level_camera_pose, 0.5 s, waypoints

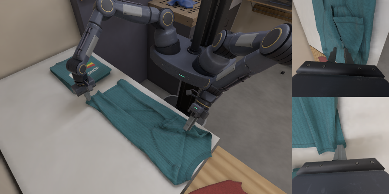R -320 718 623, -1 100 0, -69 0 -73, 0. L 201 700 423, -47 73 -50, 60 68 42, 24. Base. Camera 756, 0 75 66, 100 0 0
R420680406499600500431500427000 L550675356453573450560568542024 B500500500

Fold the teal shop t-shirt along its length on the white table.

R424674410499600499431499427015 L552668360462584461580551532027
